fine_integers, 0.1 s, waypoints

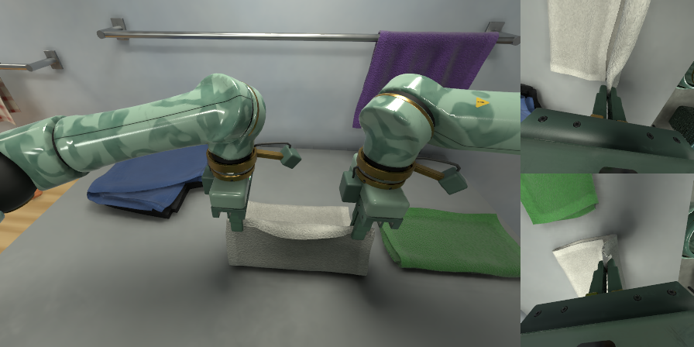R 492 -134 926, 2 0 -100, -100 0 -2, 4. L 494 72 923, 2 0 -100, -100 0 -2, 5. Base. Head 5 38. Camera 210 7 1257, 79 7 -62, 9 -100 0
49243,-13393,92591,-22069,22162,-240,449,49381,7236,92319,-22099,22080,-183,471,0,0,0,878,6623

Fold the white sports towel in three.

51456,-13408,92332,-22262,22355,119,200,51587,7321,92060,-22291,22273,177,0,-9,76,1,1046,6652
